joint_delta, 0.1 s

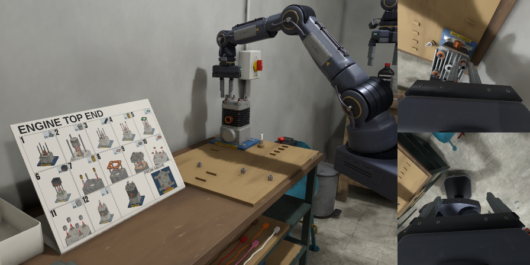R joints -14 5 20 99 -18 88 36, 340 -125 1210, 0 0 -100, 0 -100 0, 110. L joints 6 41 -28 54 0 79 118, 557 447 1073, 0 0 -100, 58 81 0, 22. Torso joints 575. Base. Camera -724 959 1298, 92 -28 -27, -29 -96 0

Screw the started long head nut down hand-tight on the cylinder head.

L491500485505507496567478 B500500500
